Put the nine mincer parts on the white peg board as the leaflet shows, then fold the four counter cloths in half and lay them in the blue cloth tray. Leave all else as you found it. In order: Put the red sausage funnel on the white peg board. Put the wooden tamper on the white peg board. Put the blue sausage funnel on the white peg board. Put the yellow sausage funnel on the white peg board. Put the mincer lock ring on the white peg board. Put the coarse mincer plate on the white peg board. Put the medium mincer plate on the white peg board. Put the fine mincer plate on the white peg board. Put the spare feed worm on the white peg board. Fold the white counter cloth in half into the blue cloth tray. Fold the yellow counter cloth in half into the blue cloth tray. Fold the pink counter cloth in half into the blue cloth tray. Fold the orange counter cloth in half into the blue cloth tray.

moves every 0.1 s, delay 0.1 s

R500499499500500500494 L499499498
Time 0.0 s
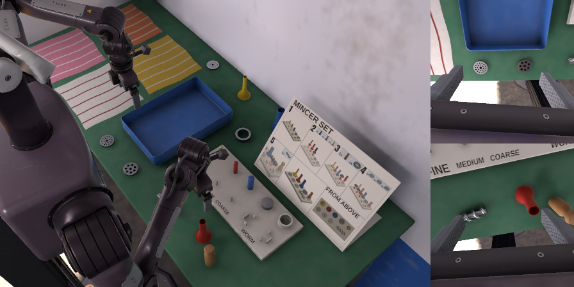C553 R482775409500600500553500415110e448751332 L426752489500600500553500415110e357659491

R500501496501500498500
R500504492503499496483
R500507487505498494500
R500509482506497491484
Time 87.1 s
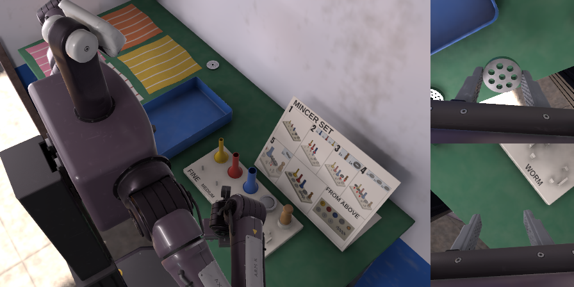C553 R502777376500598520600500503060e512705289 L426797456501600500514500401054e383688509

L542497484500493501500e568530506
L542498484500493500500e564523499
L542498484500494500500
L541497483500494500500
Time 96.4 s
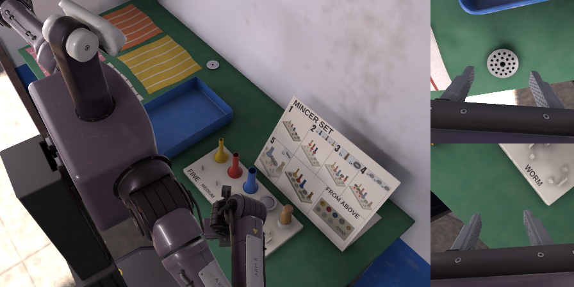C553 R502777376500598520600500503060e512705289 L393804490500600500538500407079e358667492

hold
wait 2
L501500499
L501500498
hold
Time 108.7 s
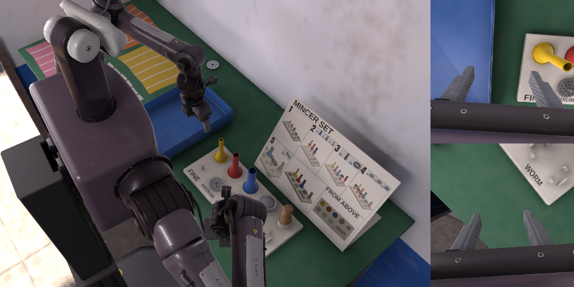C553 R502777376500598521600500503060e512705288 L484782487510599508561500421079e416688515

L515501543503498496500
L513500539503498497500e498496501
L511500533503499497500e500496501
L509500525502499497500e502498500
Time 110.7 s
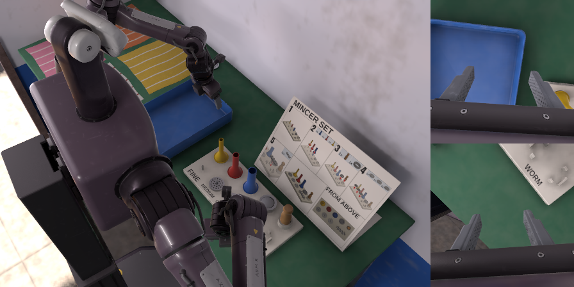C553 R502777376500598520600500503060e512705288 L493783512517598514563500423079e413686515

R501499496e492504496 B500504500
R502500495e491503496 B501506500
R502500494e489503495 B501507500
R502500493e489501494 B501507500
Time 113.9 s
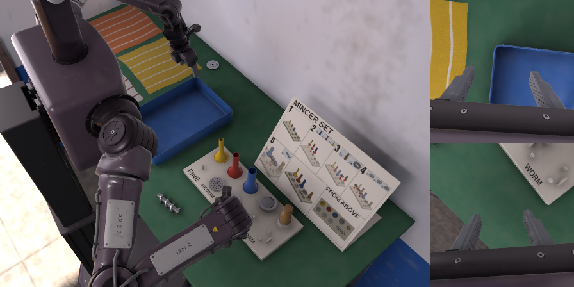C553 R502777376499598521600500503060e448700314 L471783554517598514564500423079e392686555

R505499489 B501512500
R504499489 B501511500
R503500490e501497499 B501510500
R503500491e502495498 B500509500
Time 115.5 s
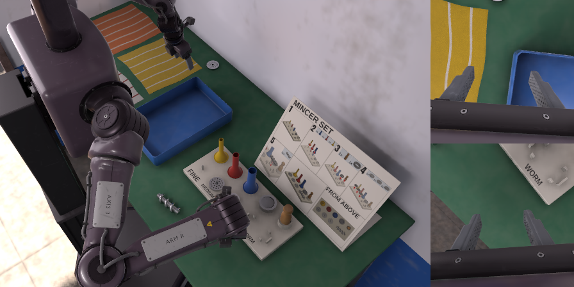C553 R502777376499598521600500503060e441699324 L466783563517598514564500423079e386686566

L513506515
L518507520
L521509524
L523510526500500501500
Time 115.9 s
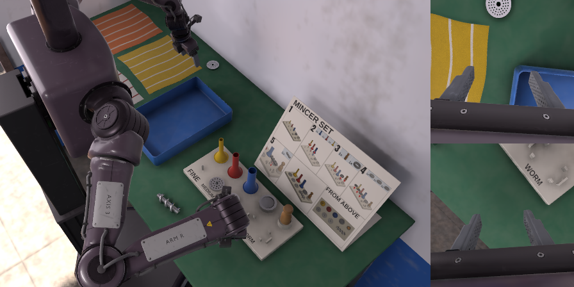C553 R502777376499598521600500503060e441699324 L473786571517598514564500423079e392688565

L525510527
L525511527500500500500
L523514526e535507488
L521518524
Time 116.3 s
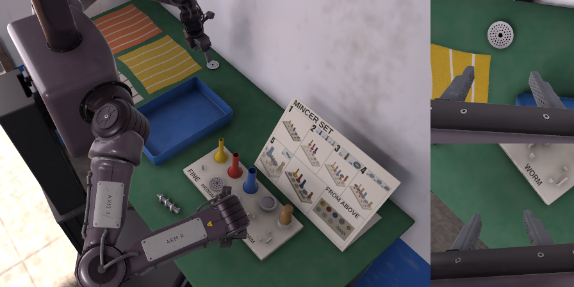C553 R502777376499598521600500503060e441699324 L484791583516598513564500423079e405692562

L518520519
L512522513
L507519509
L504514506
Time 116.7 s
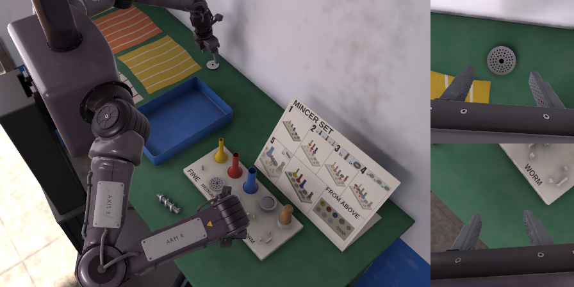C553 R502777376499598521600500503060e441699324 L492801591516598513564500423079e419697555

L501507502
L500501500
hold
L498500500
hold
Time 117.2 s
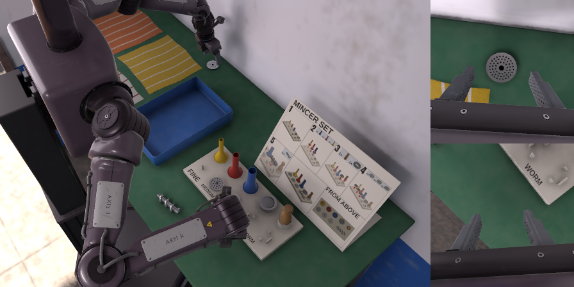C553 R502777376499598521600500503060e440699324 L493804592516598514564500423079e424700551

hold
L499502500
L499506500500500500496
L499511500
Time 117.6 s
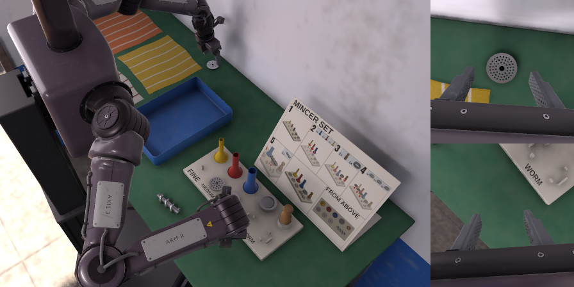C553 R502777376499598521600500503060e441699324 L493804593516598514564500423079e424701550

L500513500500500500493
L500514500
L499514500e522517470
L499511501e518515473
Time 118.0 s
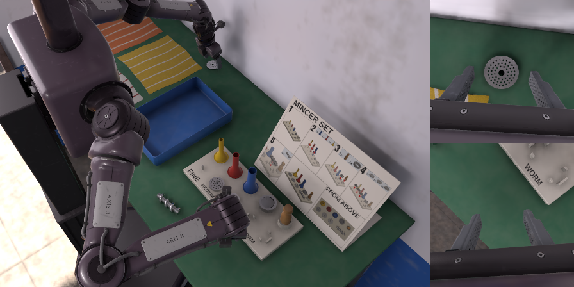C553 R502777376499598521600500503060e441699324 L494810593516598513563500423079e430706544

L500506500
L499502499
hold
hold
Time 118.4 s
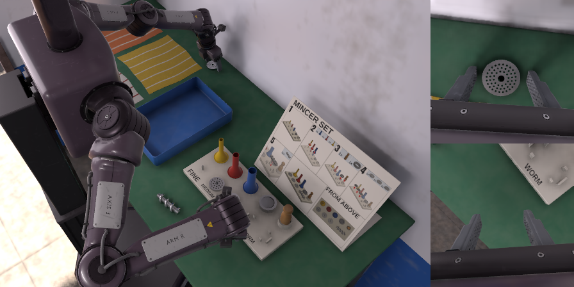C553 R503777375499598521600500503060e441699324 L494814593516598513563500423072e435710536

hold
hold
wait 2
L497499500500500500493
hold
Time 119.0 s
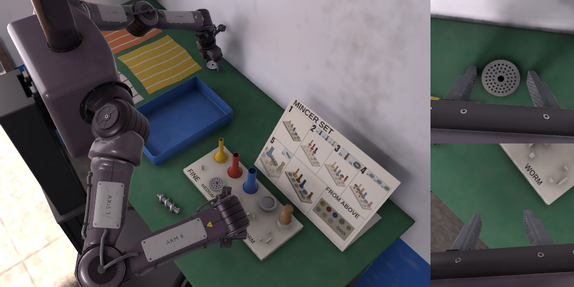C553 R502777376499598521600500503060e441699324 L494814593516598514563500423072e435710536

hold
hold
L497499499500500500493
hold
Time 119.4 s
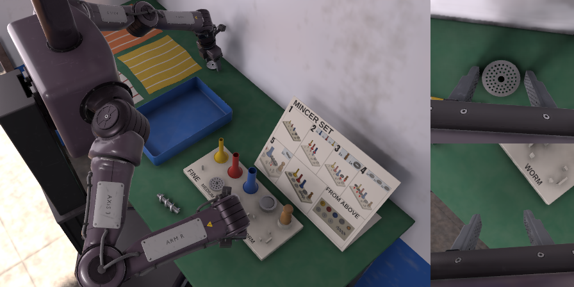C553 R502777376499598521600500503060e441699324 L494814593516598513563500423065e435710536

L497499499500500500493
hold
L497499499500500500493
hold
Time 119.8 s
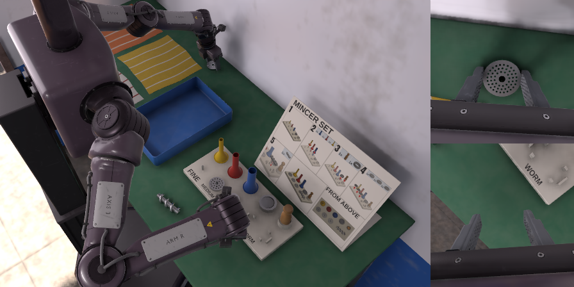C553 R502777376499598521600500503060e441699324 L494814593516598513563500423053e435710536

hold
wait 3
L495493498e491488518
L494484496
L496472496
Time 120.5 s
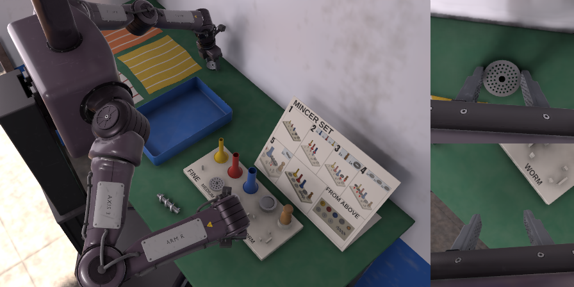C553 R503777375499598521600500503060e441699324 L493814593515598514564501423052e433708539

L494466494
L492461490
L492461484
L492471473499502500500
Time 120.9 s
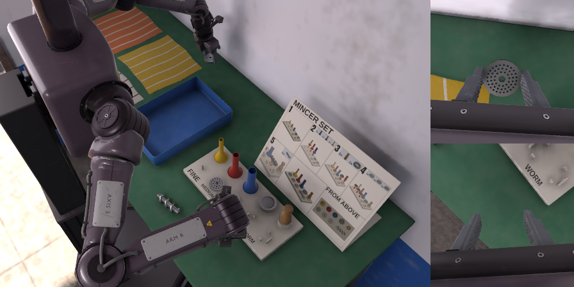C553 R502777376499598521600500503060e440699324 L491800591516598514564501423052e419696555

L493484462499504500500e483488510
L493493457499505500500e489494506
L493497456500505500500e491497504
L493499456500505500500
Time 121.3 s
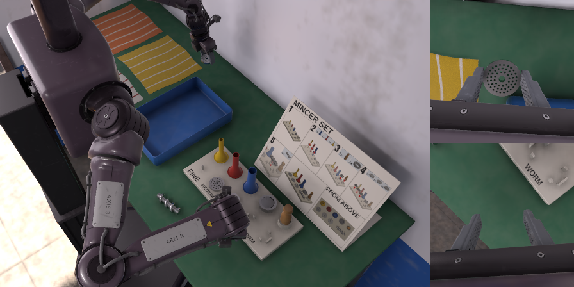C553 R502777376499598521600500503060e441699324 L489791576517598513560500420052e410690560

L493499456499505500500
L493498456499504500500
L494499456500504500500
L494499456500505500500
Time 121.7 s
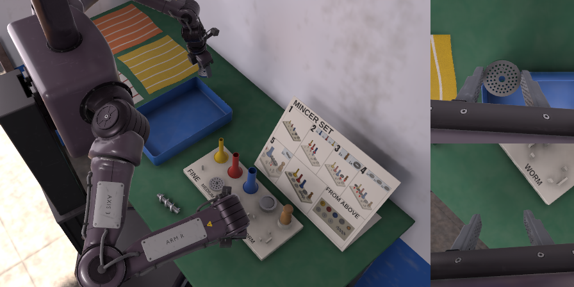C553 R502777376499598521600500503060e441699324 L486791556518598511554500416052e408691561

L493498455500505500500e508501497
L493498455500505500500e510501496
L493498456499505500500e512504494
L493499456499504500500e513504494
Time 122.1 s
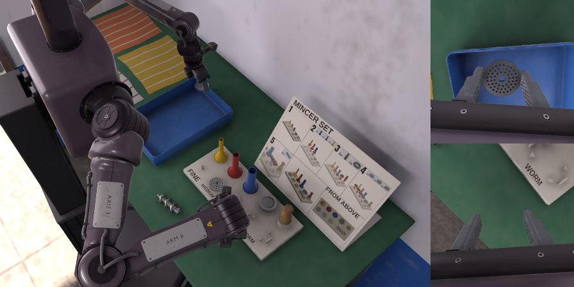C553 R502777376499598521600500503060e441699324 L484790536519598510547500412052e411692560

L493499456500504500500
L493498457500505500500
L493498457500505500500
L493498457500505500500
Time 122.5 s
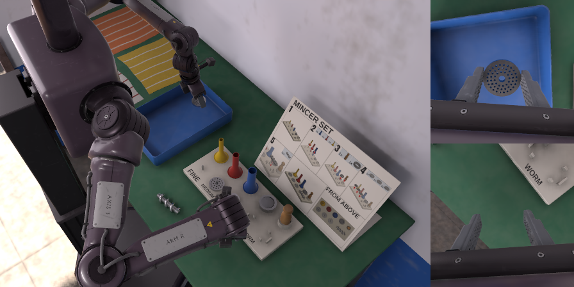C553 R502777376499598521600500503060e441699324 L482790516519598509541500409052e417694557

L493499456500505500500
L493499456500504500500e524507482
L494498456500504500500e525506480
L495499456500505500500e527503477
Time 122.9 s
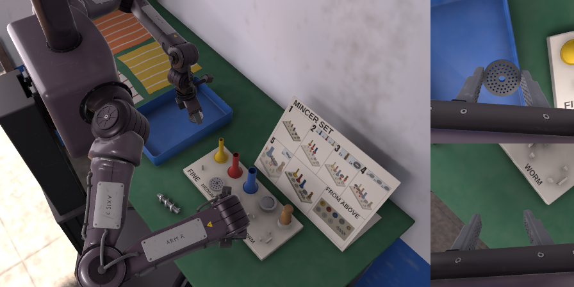C553 R502777376499598521600500503060e441699324 L479790497520598507534500406052e426698550

L497500456499505500500e528501474
L501502457499505500500
L503504457500505500500
L504504457500505500500
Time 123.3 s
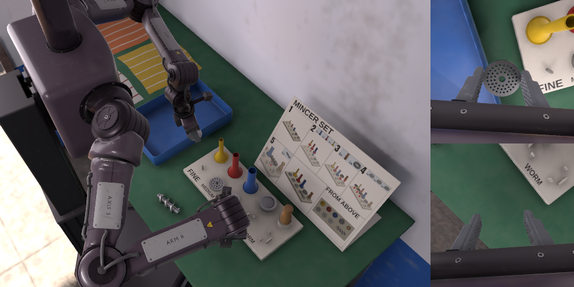C553 R502777375499598521600500503060e441699324 L479790477520598505527500404052e438700539

L506505458500505500500
L507511466500504499500
L508516476
L507516488499501500500
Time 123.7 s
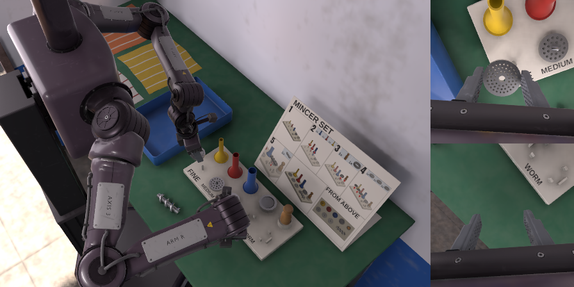C553 R503777375499598521600500503060e441699324 L482794459520598505520500402052e447705524

L506514496
L503508500
hold
L499499500
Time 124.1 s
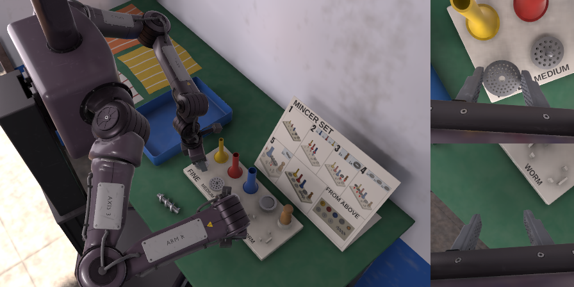C553 R502777376499598521600500503060e441699324 L485800456520598504519500402052e447708519

hold
hold
L499500500
L499501500
L499502500
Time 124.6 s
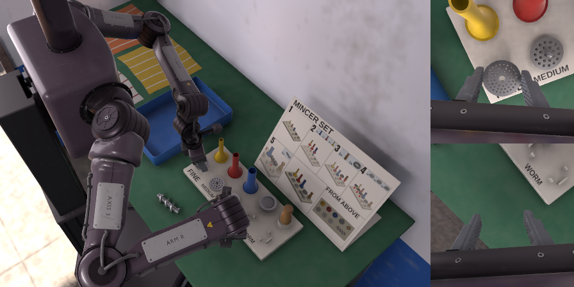C553 R502777375499598521600500503060e441699324 L486801455520598504520500402052e447708519

L499503500501500499500
L499504500
L499505500500500500500
L499505501
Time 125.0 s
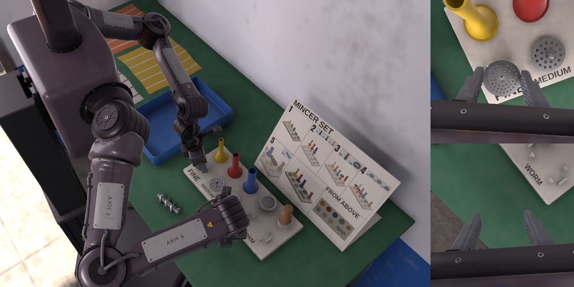C553 R502777376499598521600500503060e441699324 L486802455521598504520500402052e447709518

L498505501
L498505501
L499504500
L499504500
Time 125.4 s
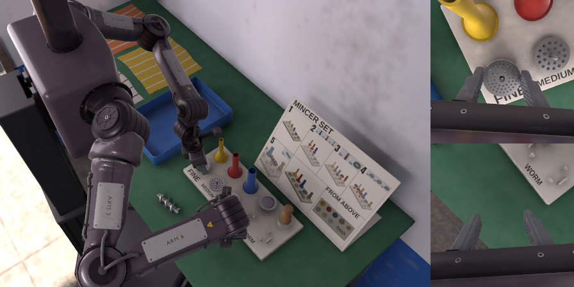C553 R502777376499598521600500503060e441699324 L486805455521598504520500402052e447710518

L499504500
L499504501
L498504501
L498505500
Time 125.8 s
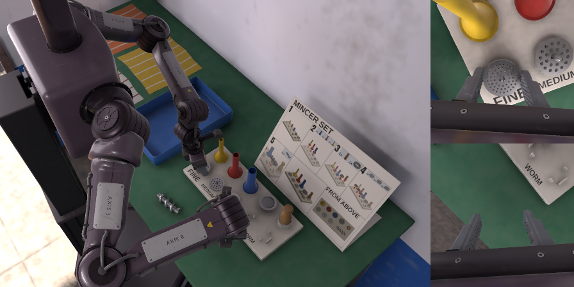C553 R502777376499598521600500503060e441699324 L486807455520598504520500402052e446711517

L499504500
L499502500
L499501500
hold
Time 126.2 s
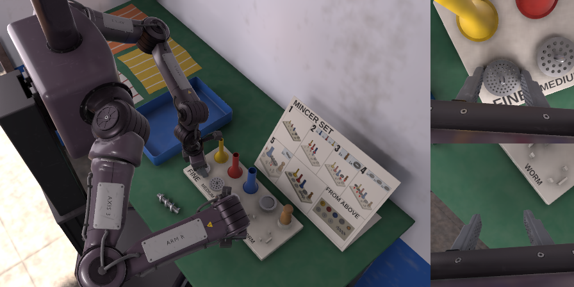C553 R502777376499598521600500503060e441699324 L486809455520598504520500402052e446712517

hold
L499500501500500500513
hold
hold
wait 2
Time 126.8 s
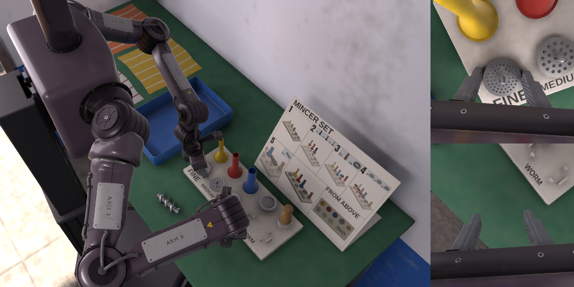C553 R502777375499598521600500503060e441699324 L486809456520598505520501402063e446712517

hold
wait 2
L497492500
L496484499
L495475499
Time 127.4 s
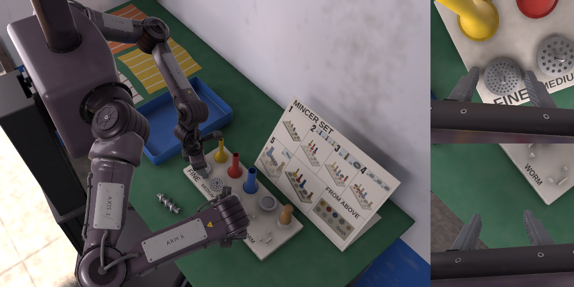C553 R503777376499598521600500503060e441699324 L486808455520598504520500402065e446712517

L492469500
L487469506500503501500
L483474513500508502500e499484518
L479483519501512502500
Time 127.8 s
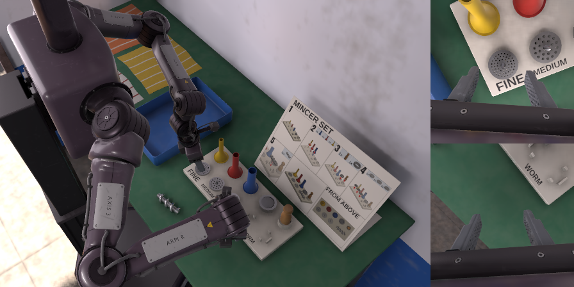C553 R502777375499598521600500503060e441699324 L482796456520598504518500402065e446708522

L476492524501515503497
L475496526500517504500
L476496527500517504500
L475497528501517504500
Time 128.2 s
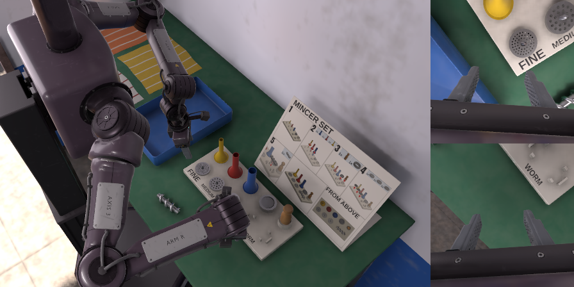C553 R502777376499598521600500503060e441699324 L473791466516599500496501400063e441703534

L475497528501517503500
L475497527500517503500e479486526
L475497527500517504500
L475498528501516504497
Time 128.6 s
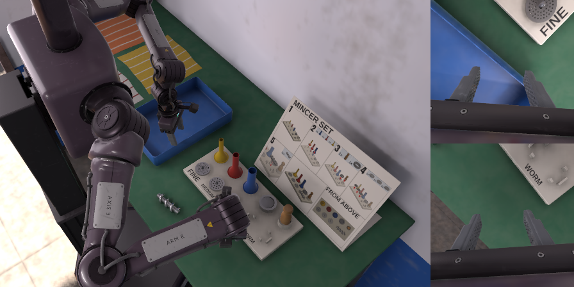C553 R502777376499598521600500503060e441699324 L462789478511599497469501405062e432698546

L475498529501516503500
L476499530501517502500
L477500531502517501500
L477501531502517501500e470487517
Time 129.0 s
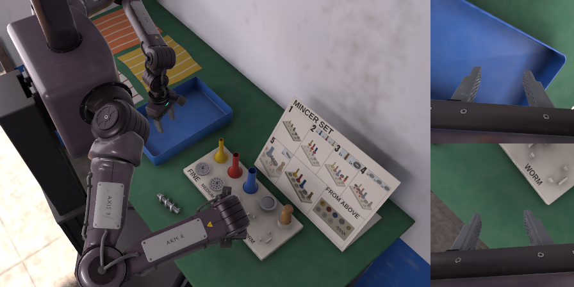C553 R502777376499598521600500503060e441699324 L451789490506600497446500416059e419693556

L477501531501517501500e467487515
L478501531501517501500e465488514
L478501532501517501500e464488511
L478500532502517501500
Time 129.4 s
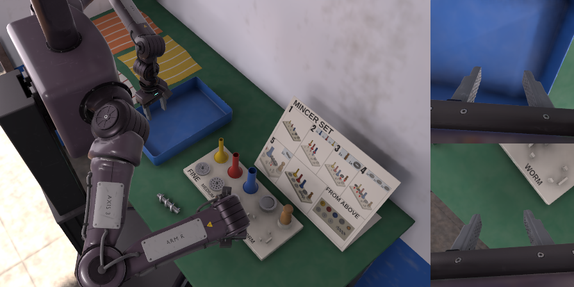C553 R502777376499598521600500503060e441699324 L441789504503600498426501433059e404687563

L477501531502517501500
L479501528501516501500
L482501524501514501500
L487500519501510501500
